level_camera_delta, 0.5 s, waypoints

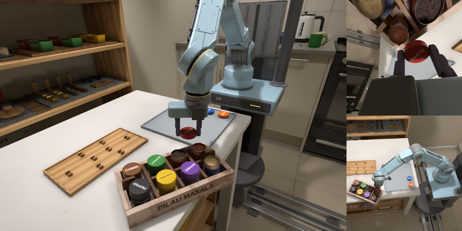R 56 300 478, -1 100 0, -100 -1 4, 46. Base. Camera 400, -2 46 89, 100 3 0

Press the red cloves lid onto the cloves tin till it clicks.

R469508442500515500491 B500500500
